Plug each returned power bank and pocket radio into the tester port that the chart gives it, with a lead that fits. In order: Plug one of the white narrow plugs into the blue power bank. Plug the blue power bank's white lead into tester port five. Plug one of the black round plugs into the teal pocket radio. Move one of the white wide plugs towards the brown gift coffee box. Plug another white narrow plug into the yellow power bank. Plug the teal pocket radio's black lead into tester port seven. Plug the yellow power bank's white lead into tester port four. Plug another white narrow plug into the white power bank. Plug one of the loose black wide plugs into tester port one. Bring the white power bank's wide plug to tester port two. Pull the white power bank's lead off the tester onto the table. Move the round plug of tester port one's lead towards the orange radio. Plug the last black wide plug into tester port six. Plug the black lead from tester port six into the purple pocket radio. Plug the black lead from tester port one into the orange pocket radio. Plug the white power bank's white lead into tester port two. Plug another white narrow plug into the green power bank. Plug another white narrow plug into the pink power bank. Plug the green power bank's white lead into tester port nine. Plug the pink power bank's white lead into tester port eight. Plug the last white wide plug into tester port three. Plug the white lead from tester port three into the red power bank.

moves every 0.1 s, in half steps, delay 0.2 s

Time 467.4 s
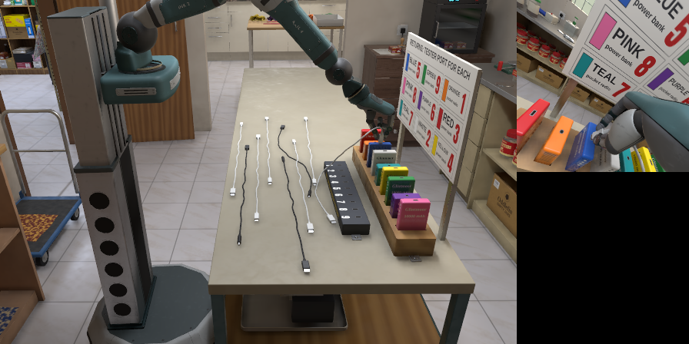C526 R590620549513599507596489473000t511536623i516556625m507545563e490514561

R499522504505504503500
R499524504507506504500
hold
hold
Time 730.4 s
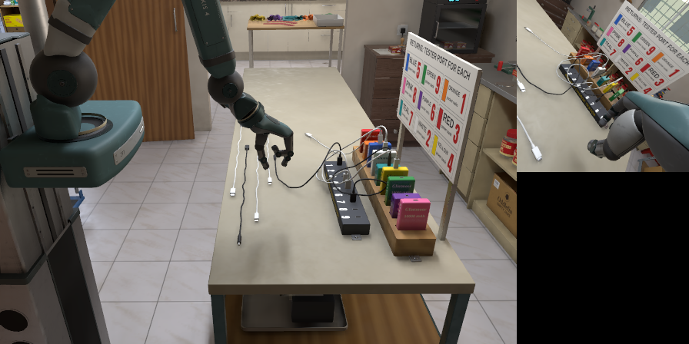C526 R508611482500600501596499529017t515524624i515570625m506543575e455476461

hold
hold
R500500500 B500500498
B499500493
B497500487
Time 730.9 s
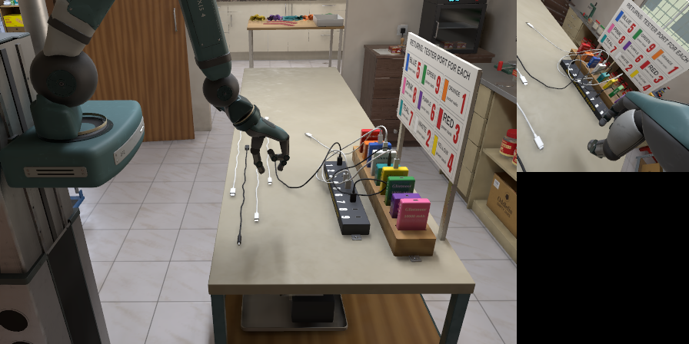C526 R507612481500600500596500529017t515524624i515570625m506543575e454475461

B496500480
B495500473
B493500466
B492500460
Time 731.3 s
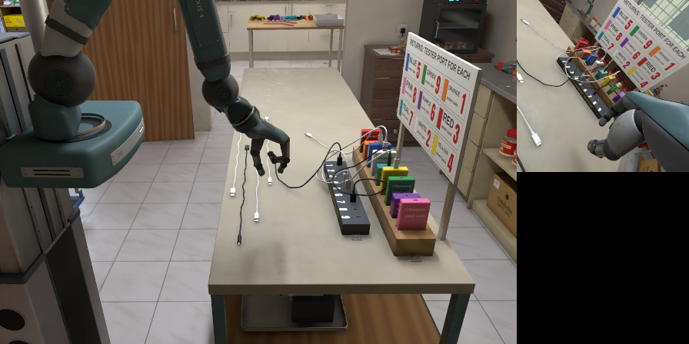C526 R507612476500600500597500524017t515524624i515570625m506543575e454475457

R500498498 B491500455
B490500449
B488501443
B487501438
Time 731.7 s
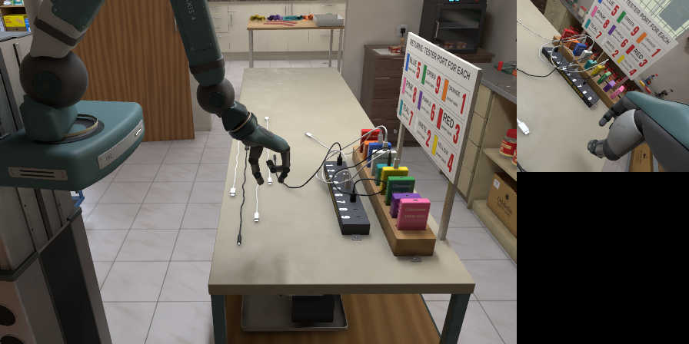C526 R506612462500600500599500512017t515524624i515570625m506543575e450475450

B487501434
B486501431
B485501426
B484501423
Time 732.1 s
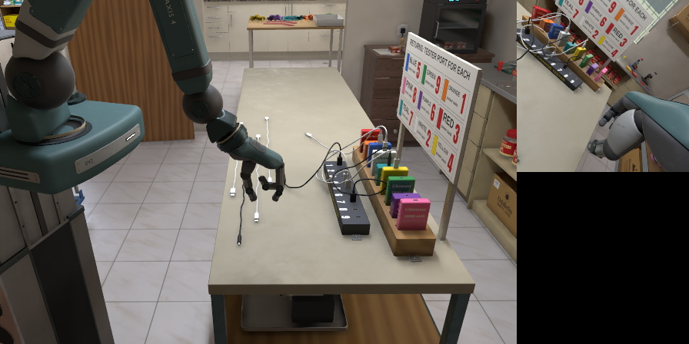C526 R501612441500600500600500493017t515524624i515570625m506543575e444475440

R498500499 B484501420
B483501418
B483501417
B483501415
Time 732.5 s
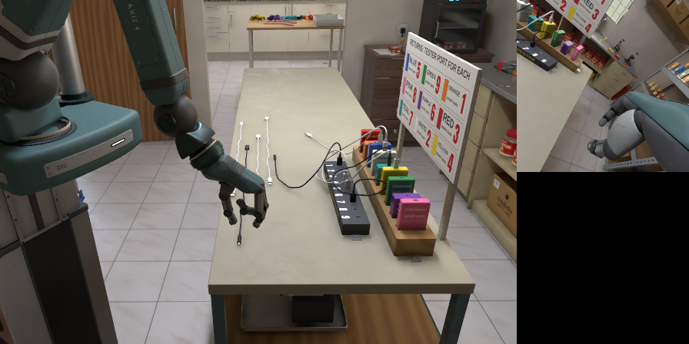C526 R490612417500600500595500470017t515524624i515570625m506543575e434475429

B483502415
B483502415
B483502416
B483502417
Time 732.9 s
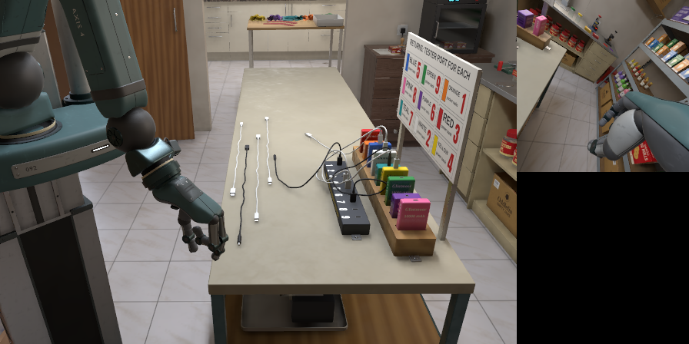C526 R472612395500600500584500446017t515524624i515570625m506543575e420475421

B483502419
B484501423
B485501425
B485501427
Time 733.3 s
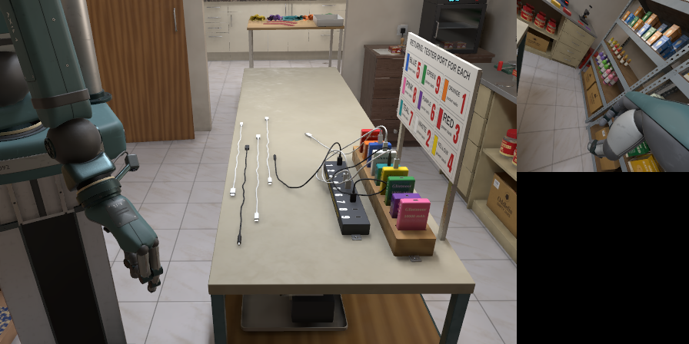C526 R449612379500600500569500427017t515524624i515570625m506543575e406475417

B486501430
R500500500 B487501435
B488501440
B489501445
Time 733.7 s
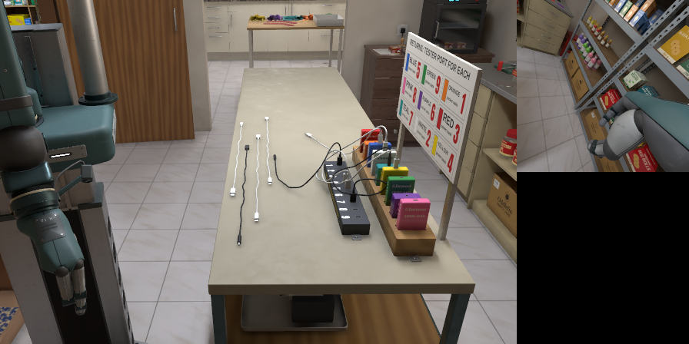C526 R427612370500600500551500414017t515524624i515570625m506543575e393475416

B490501451
B491501456
R500500500 B493501463
B494501469
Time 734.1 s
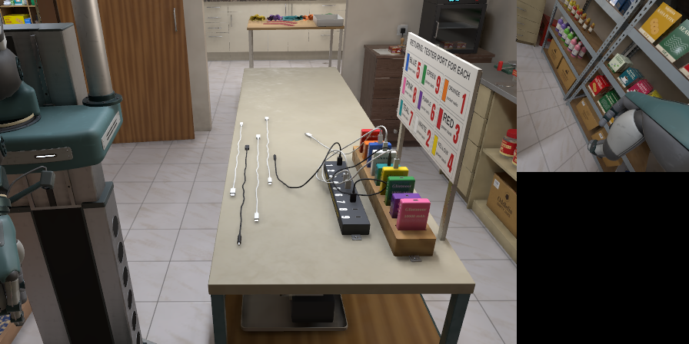C526 R409612367500600500537500407017t515524624i515570625m506543575e384475418

B495501475
R500500500 B496501482
R502500501 B498501489
hold
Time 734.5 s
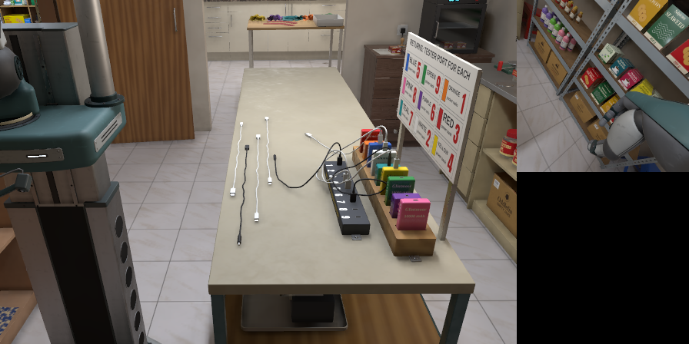C526 R400612366500600500529500404017t515524624i515570625m506543575e380475419

B496501498
B488501499
R499498502 B479501502
B471500505
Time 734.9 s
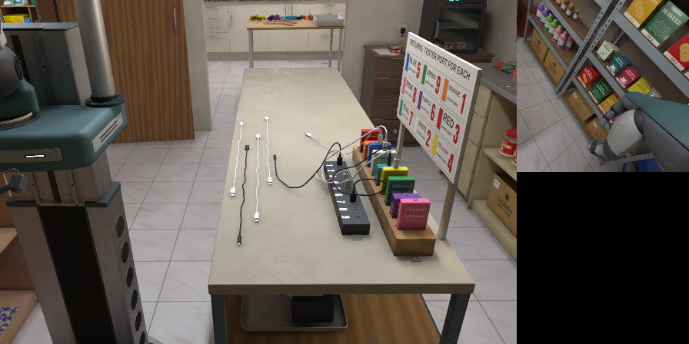C526 R398612366500600500527500404017t515524624i515570625m506543575e379475421

B463500507
B456500505
B450500504
B444500505
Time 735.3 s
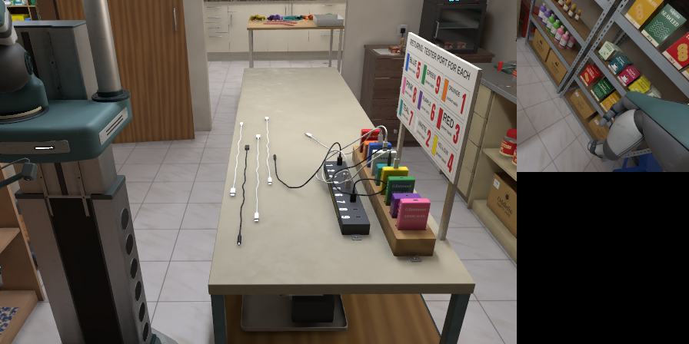C526 R398612380500600500527500404017t515524624i515570625m506543575e379475436

B439500505
B435499504
B432499504
B429499503
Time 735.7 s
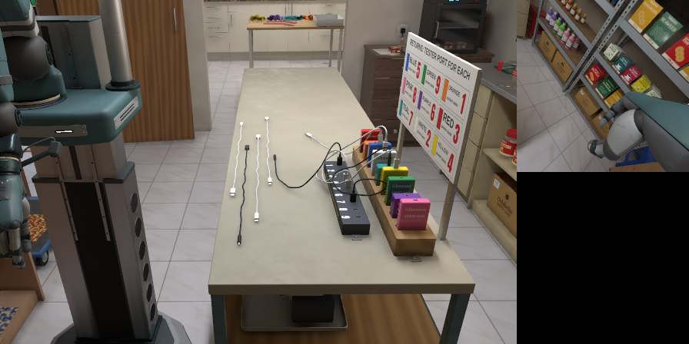C526 R399612405500600500527500404017t515524624i515570625m506543575e380475462

B429499502
B429499501
B430499500
B432499500
